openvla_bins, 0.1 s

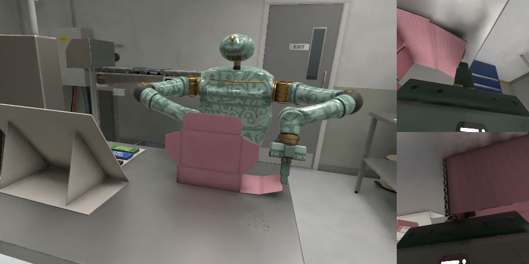R -58 139 860, -18 91 -38, 97 11 -22, 9. L 286 162 799, -15 98 -9, 97 13 -18, 0. Base. Camera 400, 4 -96 -28

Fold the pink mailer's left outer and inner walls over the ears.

128 128 128 128 128 128 17 127 125 127 134 124 145 0 128 128 128
